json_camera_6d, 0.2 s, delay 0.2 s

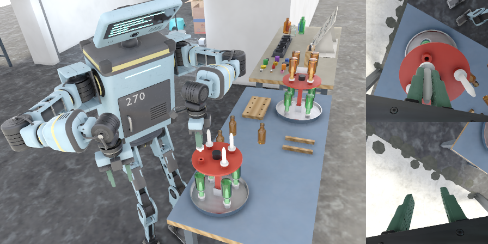R -204 191 1019, 12 84 53, 94 -27 22, 46. L 62 74 1141, 10 84 54, 20 -55 81, 13. Base. Camera 995, -11 -83 -54
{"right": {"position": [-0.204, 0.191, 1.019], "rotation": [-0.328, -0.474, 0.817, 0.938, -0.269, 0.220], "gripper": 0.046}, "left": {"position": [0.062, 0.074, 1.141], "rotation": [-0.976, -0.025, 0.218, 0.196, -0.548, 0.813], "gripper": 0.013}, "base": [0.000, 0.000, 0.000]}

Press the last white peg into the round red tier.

{"right": {"position": [-0.204, 0.192, 1.019], "rotation": [-0.328, -0.474, 0.817, 0.938, -0.269, 0.220], "gripper": 0.046}, "left": {"position": [0.063, 0.094, 1.153], "rotation": [-0.976, -0.026, 0.218, 0.196, -0.548, 0.813], "gripper": 0.000}, "base": [0.000, 0.000, 0.000]}
